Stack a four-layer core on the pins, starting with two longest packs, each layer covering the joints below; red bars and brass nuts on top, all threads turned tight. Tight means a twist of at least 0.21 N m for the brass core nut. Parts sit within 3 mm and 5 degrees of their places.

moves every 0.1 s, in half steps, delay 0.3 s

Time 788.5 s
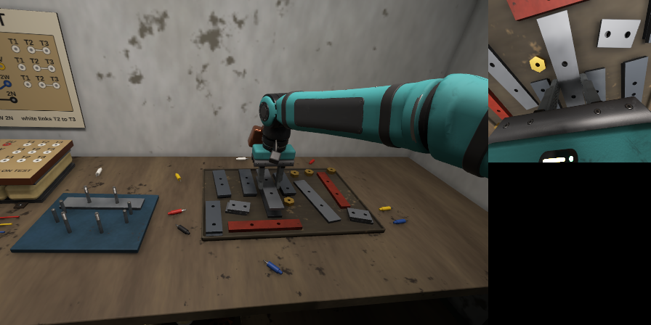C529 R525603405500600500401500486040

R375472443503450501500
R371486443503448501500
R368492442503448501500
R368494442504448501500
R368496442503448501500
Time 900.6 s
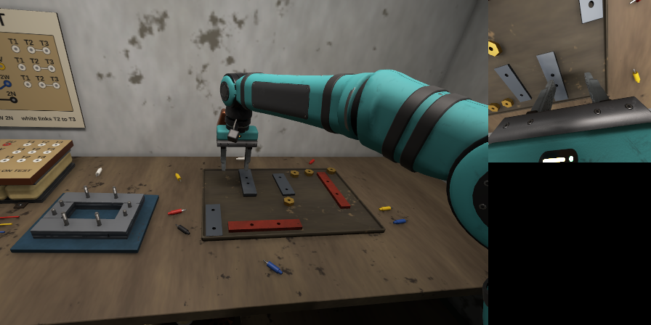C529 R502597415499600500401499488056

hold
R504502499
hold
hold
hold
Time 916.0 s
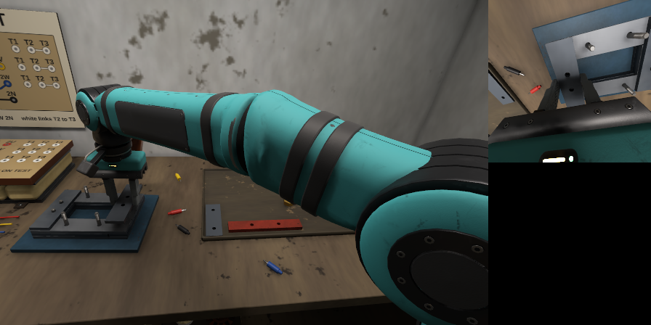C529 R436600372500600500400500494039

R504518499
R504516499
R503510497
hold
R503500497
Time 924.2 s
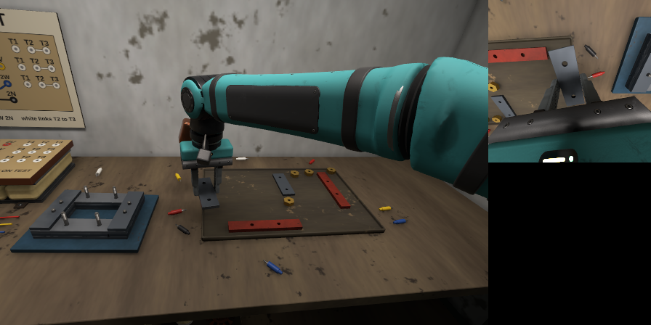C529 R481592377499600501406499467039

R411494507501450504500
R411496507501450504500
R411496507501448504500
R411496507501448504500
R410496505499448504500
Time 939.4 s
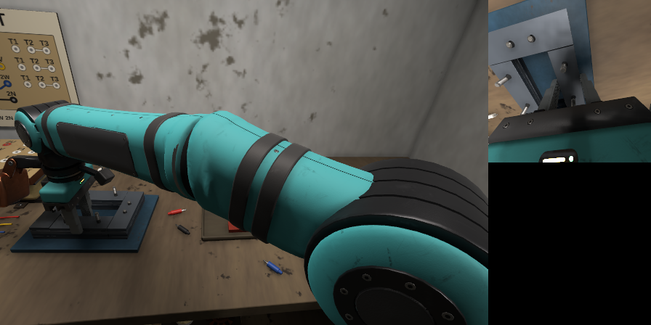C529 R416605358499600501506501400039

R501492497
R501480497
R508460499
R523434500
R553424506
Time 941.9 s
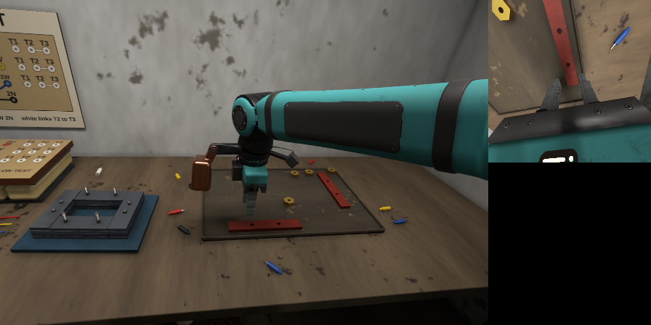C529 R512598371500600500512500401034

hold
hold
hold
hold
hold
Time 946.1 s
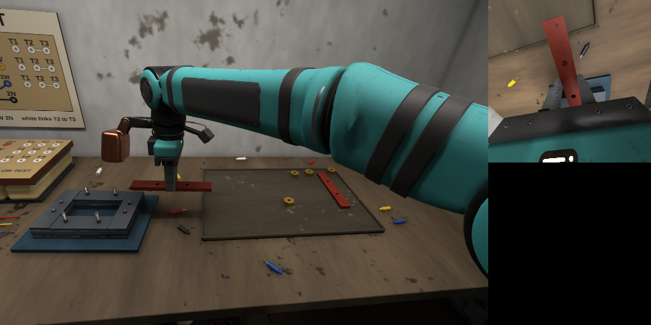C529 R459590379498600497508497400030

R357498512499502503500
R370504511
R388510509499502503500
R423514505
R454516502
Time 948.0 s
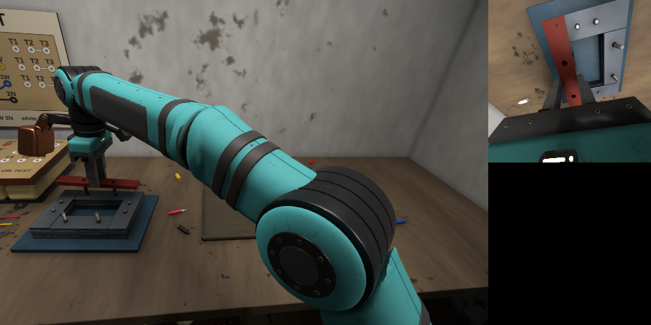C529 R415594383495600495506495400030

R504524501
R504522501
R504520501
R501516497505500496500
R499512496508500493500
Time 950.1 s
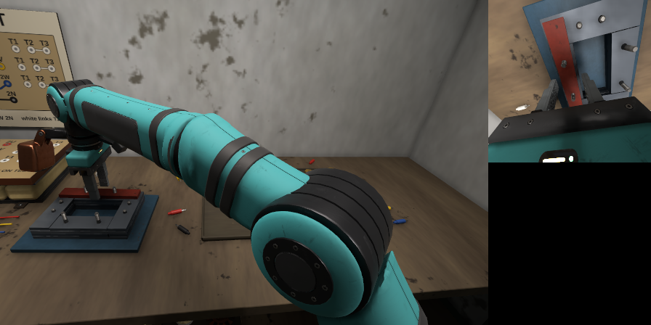C529 R415600383500600500505500400046

R646484528500538500500
R651494528500538500500
R651500530500538500500
R651502530500540500500
R651502530500540500500
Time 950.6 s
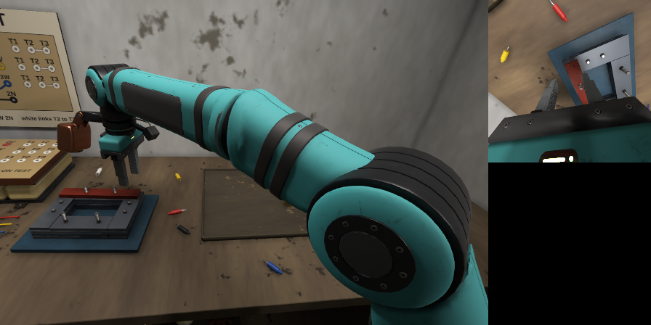C529 R436592388500600500486500401046

R651502530500540500500
R651502530500538500500
R653502529499538498500
R653502529501538497500
R653502529501540497500
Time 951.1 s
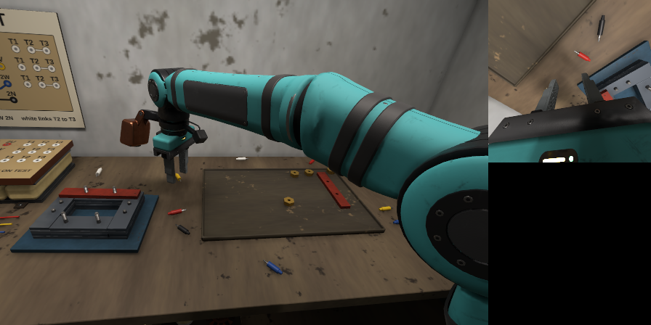C529 R465593394499600500460500408046

R651502530502540499500
R651502530500540500500
R651502530500538500500
R651504530500538500500
R653502529502538499500
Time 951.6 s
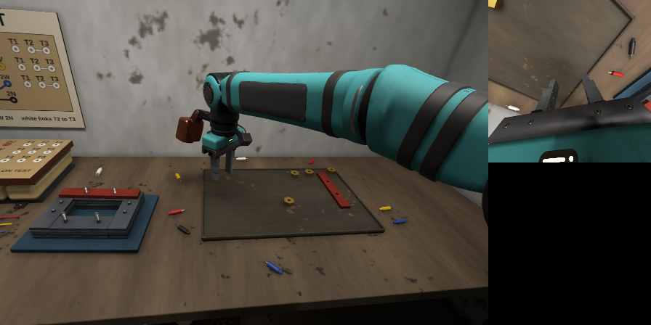C529 R494594401500600500438500422046

R651504530502540499500
R653502529501540497500
R651502530499540498500
R651504530499538498500
R652504532500538500500
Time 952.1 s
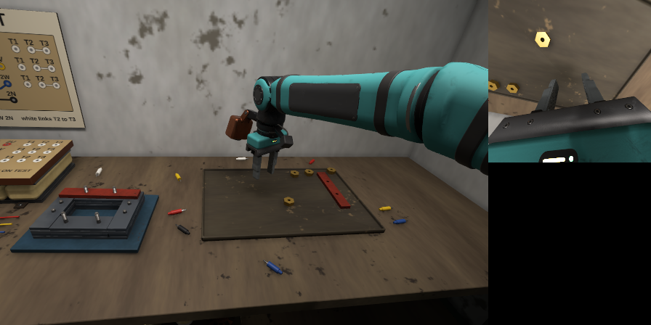C529 R524596407499600500419500441046

R651502530502538499500
R653504529502540499500
R651508530502540499500
R642518527500536500500
R624532525499530498500
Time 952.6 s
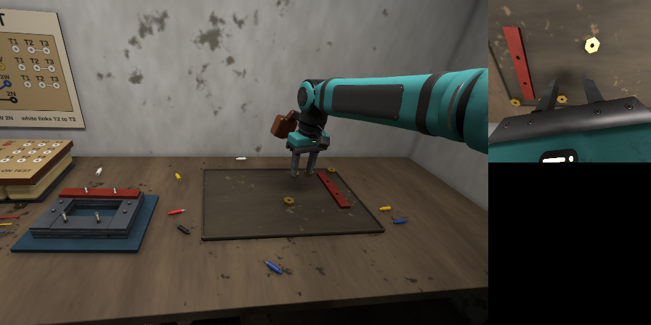C529 R553597414499600500407499464046

R593540517499522498500
R557540511501514497500
R529530504
hold
hold
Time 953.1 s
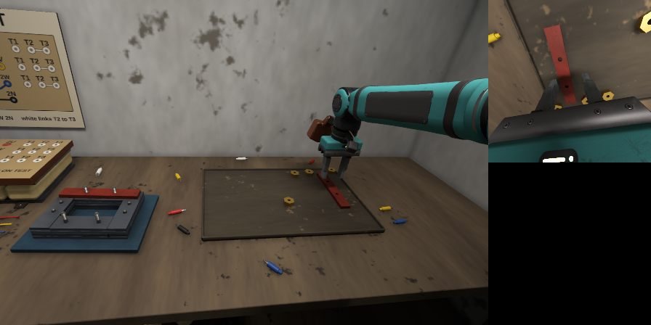C529 R577602419500600500401500485046

hold
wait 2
R501504497
R501512497
R502528499
R502538499
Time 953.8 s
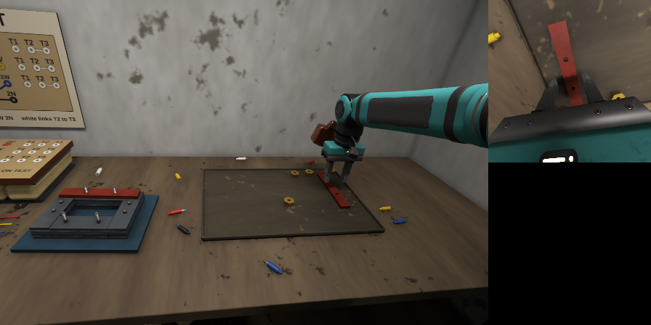C529 R579605419500600500401500487046

R502538499
R502528499
R502514499
hold
hold
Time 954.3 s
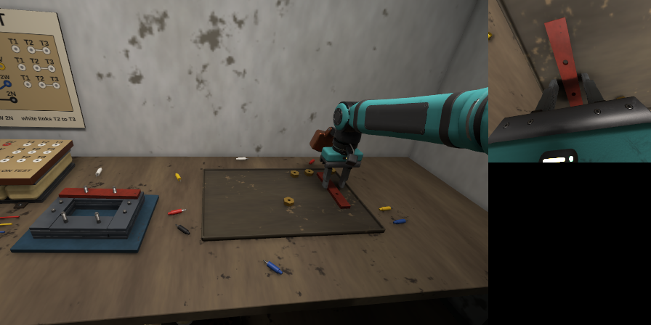C529 R579611419500600500401500487046

R501500497500500500460
R501498497500500500460
R501498497500500500468
hold
R501496497
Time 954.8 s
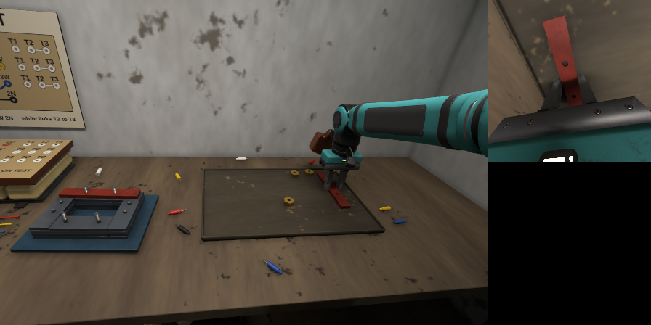C529 R580613420500600500401500487029

R501488497
R499472498
R497440497
R490408495500498500500
R467384486500492500500
R440382475500484500500
R405404462502476499500
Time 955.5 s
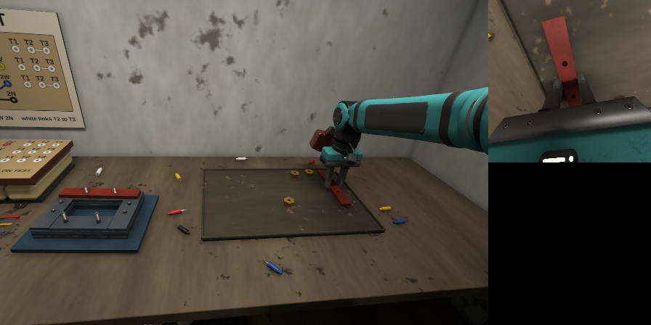C529 R579609419500600500401500487030

R381436454502468499500
R366466449503464501500
R361484446501462502500
R358490443501462502500
R358494443500462500500
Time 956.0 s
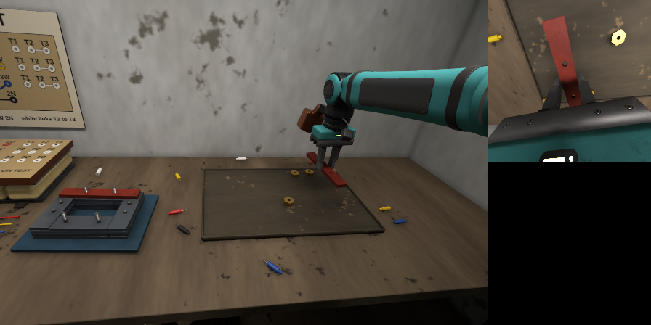C529 R565591414501600501403501474030

R356496444502462499500
R356496444503462501500
R354496445503462501500
R356496444501462502500
R354496445501462502500
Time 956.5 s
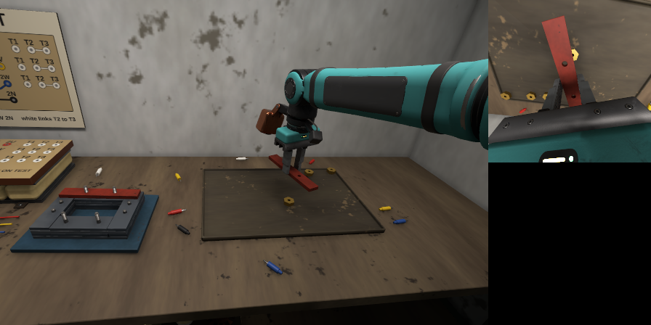C529 R537590404501600502413502450030

R354498445501462502500
R353496443501462502500
R355496442503462501500
R356494444503462501500
R356496444503462501500
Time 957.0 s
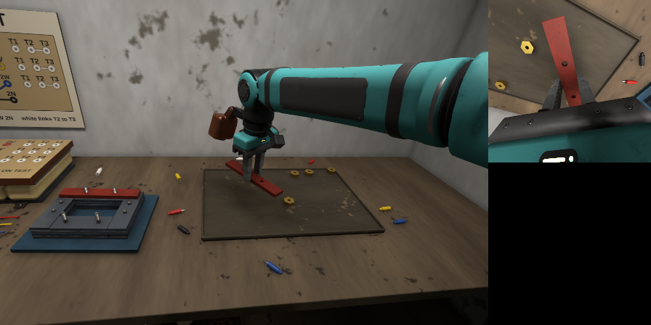C529 R509590393500600503429502430030

R354498445501462502500
R354496445501462502500
R354496445501460502500
R354496445501460502500
R354496445501462502500
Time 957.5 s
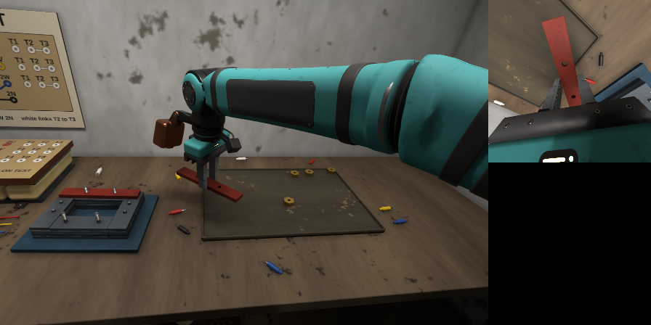C529 R481590382499600504449503414030

R354496445501462502500
R356496444501462502500
R355496442501462502500
R355496442501462502500
R356498444501462504500
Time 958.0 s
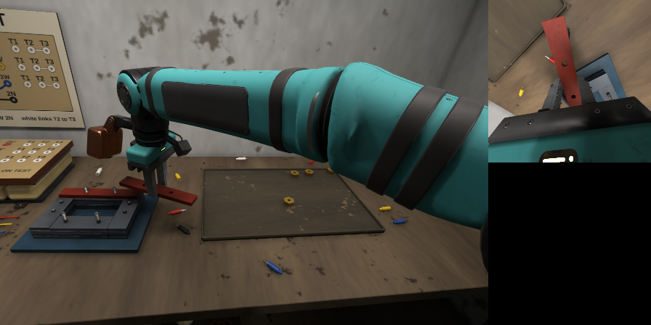C529 R452590372498600504473503404030

R369504450501466502500
R386510456501470502500
R420516467501478502500
R450518480501486502500
hold
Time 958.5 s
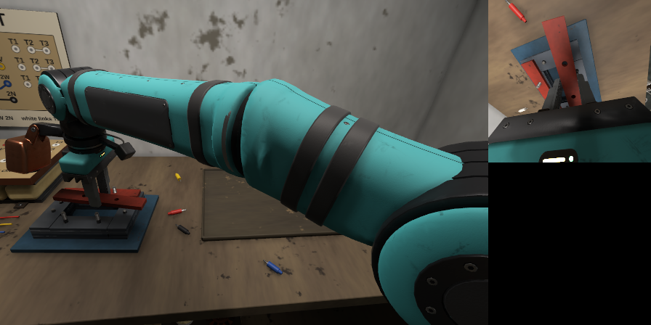C529 R425590361496600504498504400030

hold
hold
R501496497
hold
hold
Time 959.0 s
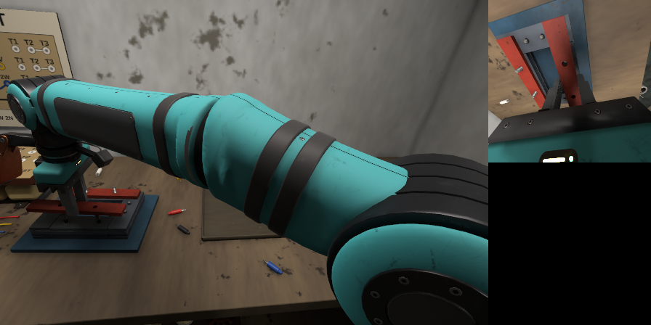C529 R416594358495600504505504400030

hold
R501496497
R501500497
R501508497
R501518497
R503522497
R504524494
R504522494
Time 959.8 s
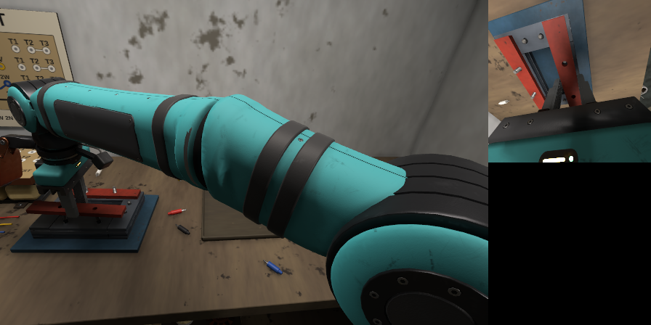C529 R416595358495600504505504400030

R502522495
R501518496496500495500
R501516497492500490500
R499510498491500488500
R499506498
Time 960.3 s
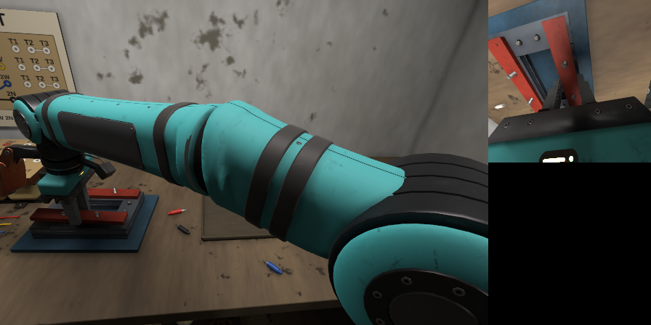C529 R417600358494600504505505400030

hold
R501496497499500498500
hold
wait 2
R501498497500500500516
hold
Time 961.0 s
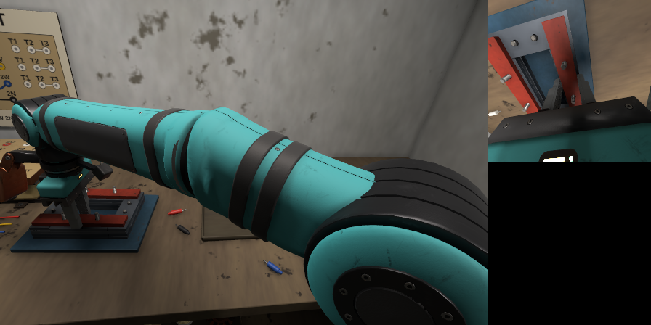C529 R416603358500600500506500400030

hold
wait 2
R502486499
R506474500500498500500
R523452504500494500500
R545436511500486500500
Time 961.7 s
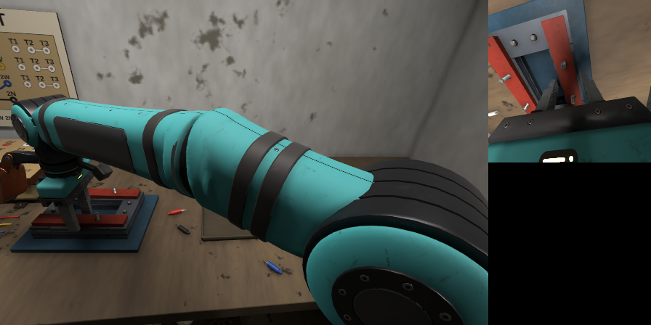C529 R416603358500600500506500400046

R580440522500474500500
R612454532500464500500
R633476539500456500500
R643490542499452498500
R645500543499450498500
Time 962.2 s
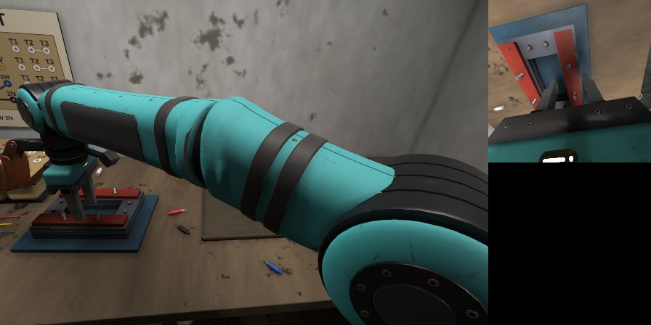C529 R421595360500600500512500401046

R645504543499450498500
R647504542500452500500
R647504542502452499500
R647504542502452499500
R647504542502450499500
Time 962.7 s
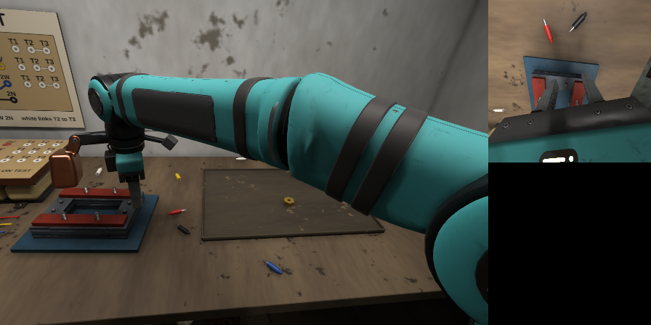C529 R448593368500600500542500409046

R646506545499450498500
R648506544499450498500
R646504545499452498500
R647504542501452497500
R647502542502452499500
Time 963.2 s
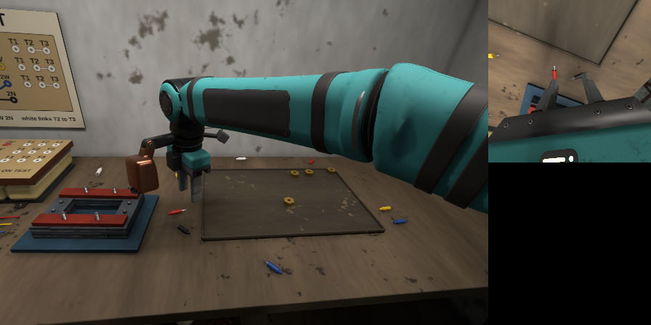C529 R476594377499600500569501428046

R647504542502452499500
R646504545500452500500
R646506545499452498500
R646510545499452498500
R643514542501452497500
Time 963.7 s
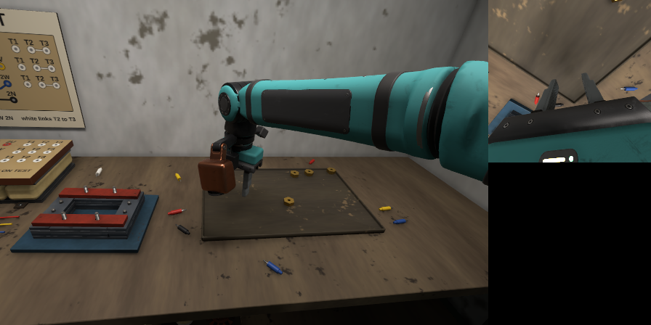C529 R504596386499600500589501454046

R626526537501458497500
R605538530501466497500
R569542520499478498500
R540536511499486498500
R516522503
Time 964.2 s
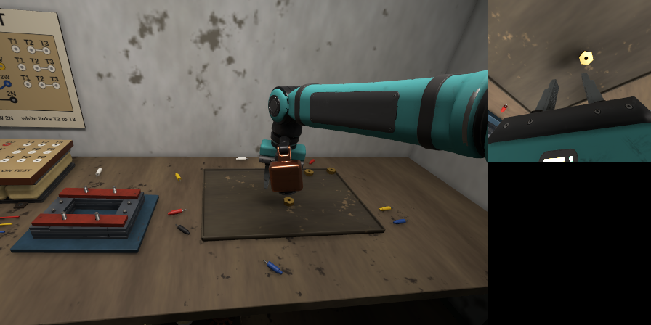C529 R532598395499600500599501485046

R506508500502498499500
hold
R502498499
hold
hold
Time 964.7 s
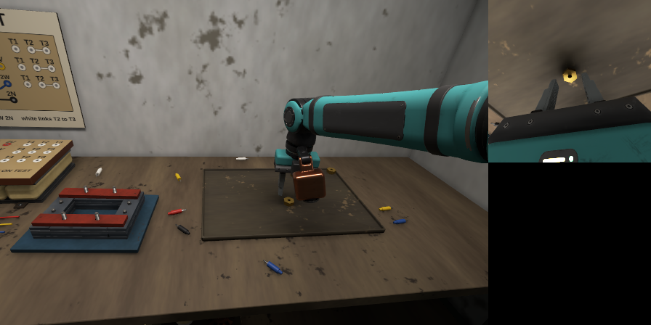C529 R540605397500600499600500496046

hold
R501504497
R501512497
R501526497
R503536497
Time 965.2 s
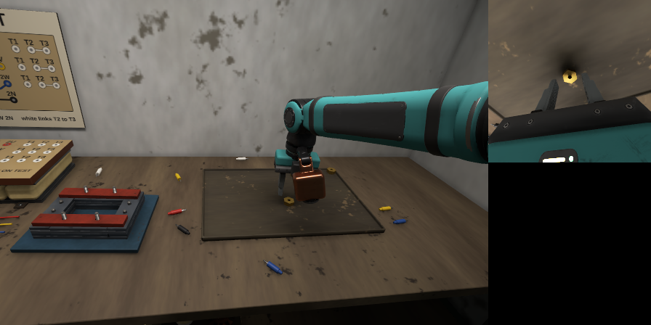C529 R540605398500600500600500496046

R503536497
R501528497500502500500
hold
hold
hold
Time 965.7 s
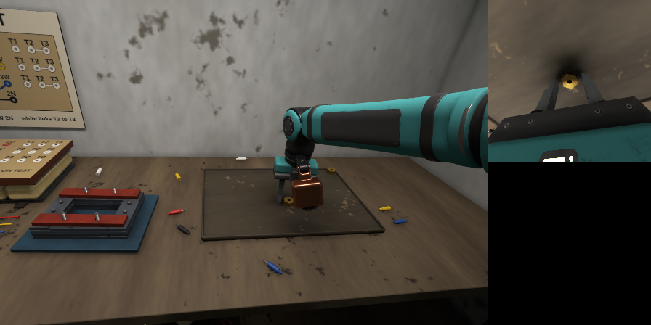C529 R540611397500600500600500496046

R501498497500500500460
R501498497500500500460
R501498497500500500466
hold
R502496499
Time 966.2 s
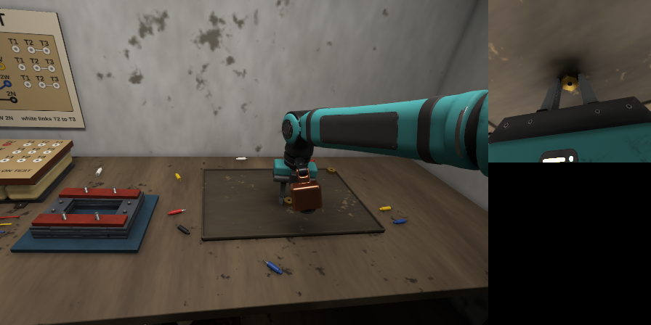C529 R540613397500600500600500495027

R502486499
R501472497
R499442498
R492414496500498500500
R468394495501494502500
R439390490500490500500
R404410488500486500500
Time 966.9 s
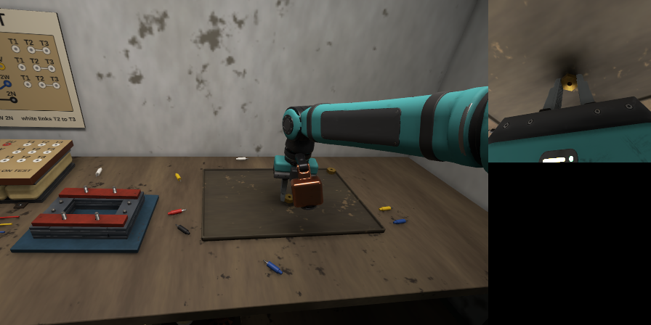C529 R540608397500600500600500495027

R377436485500484500500
R362466484500482500500
R355482483501480502500
R353492481501480502500
R351496482501480502500
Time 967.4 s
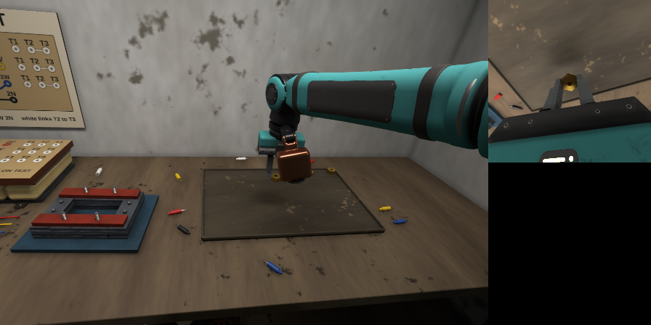C529 R525591396501600500600499502027

R351496482501480502500
R351498482501480502500
R351498482501480502500
R350498480501480502500
R350496480500480500500
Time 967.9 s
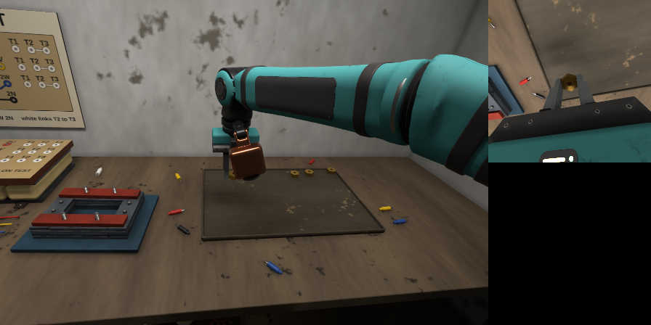C529 R496590393501600500599499515027

R351496482498478501500
R351496482498478501500
R351498482499480503500
R351498482501480502500
R350496480501480502500
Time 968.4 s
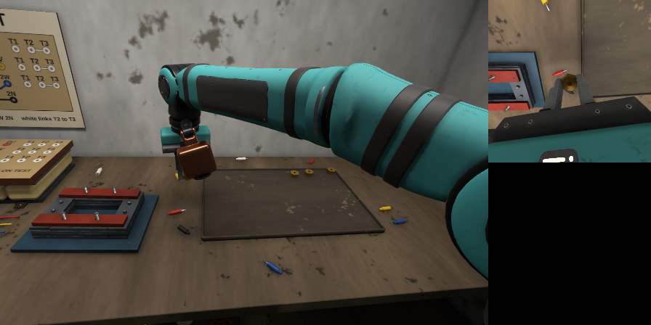C529 R467590389501600500596499529027

R351496482501480502500
R351496482501480502500
R351498482501480502500
R353500481500480500500
R364504484500482500500
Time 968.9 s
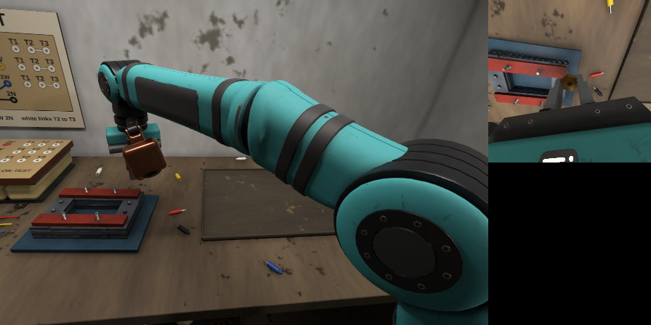C529 R438590386500600500591500542027

R383512483500484500500
R417516490501488502500
R450518491
R479512495
hold
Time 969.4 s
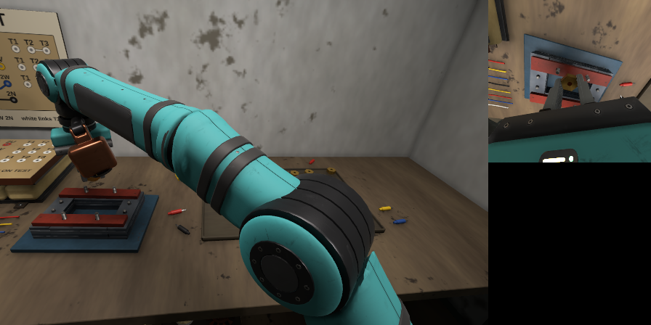C529 R411591383501600500585499553027

hold
hold
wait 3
R501500497
R501504497
R501510497
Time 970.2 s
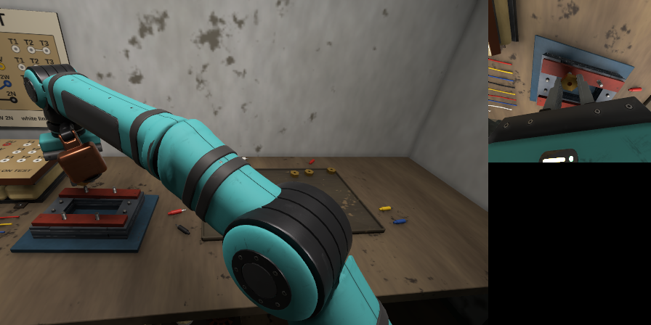C529 R406594382500600500584500555027

R501514497
R501516497
R502516499
R501516497
R501514497
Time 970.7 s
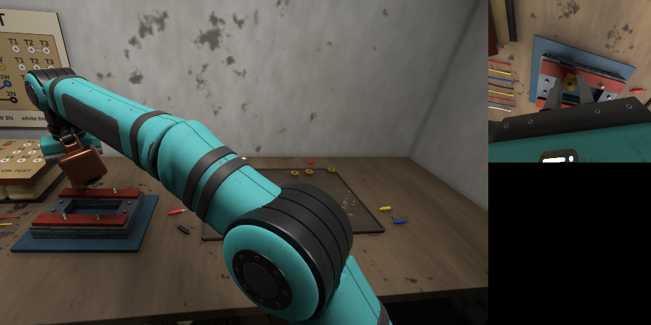C529 R406596382500600500584500554027

hold
hold
hold
R501500496500544500500
R501500496500590500500
